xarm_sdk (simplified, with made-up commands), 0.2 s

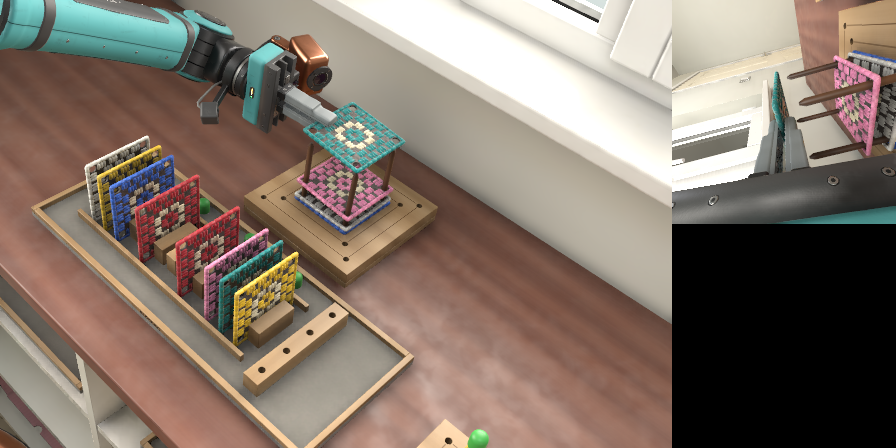R 702 -245 953, 0 -100 -9, 1 9 -100, 5. Camera -34 -667 1593, 64 33 -70, 55 -83 11
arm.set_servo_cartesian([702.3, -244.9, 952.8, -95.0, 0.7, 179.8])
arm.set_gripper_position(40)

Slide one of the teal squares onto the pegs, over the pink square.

arm.set_servo_cartesian([702.2, -245.0, 946.7, -95.1, 0.7, 179.8])
arm.set_gripper_position(2)
